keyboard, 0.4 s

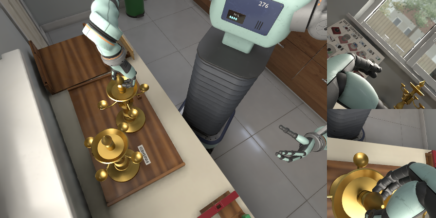R -132 514 396, -46 88 12, 85 47 -23, 23, tips 11 20 104, 20 56 105, 5 56 105. L 395 581 215, -92 -9 37, 37 9 93, 81, tips 13 10 103, 18 -89 104, 3 -89 105. Camera 829, 2 87 49, 100 -2 0

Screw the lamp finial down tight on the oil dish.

R> a2 s2 e46 x15 middle 1 0 -1
